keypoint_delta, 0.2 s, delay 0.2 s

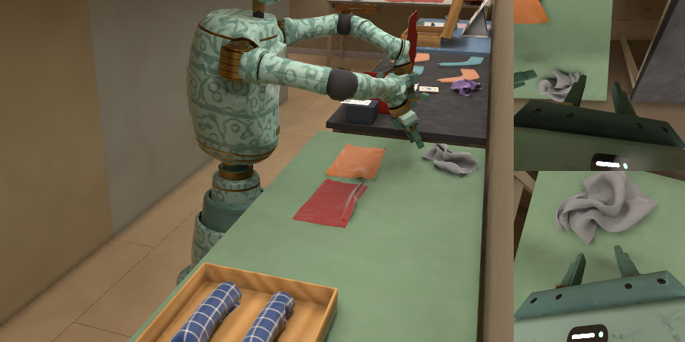R 526 637 1822, 49 87 5, 16 -3 -99, 53. L 555 575 2034, 27 95 -17, 57 -2 82, 47. Base. Camera 1512, 0 38 93, 100 0 0

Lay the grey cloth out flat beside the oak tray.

R515519530529489492507491481 L506505503503497508528496503 B500500500
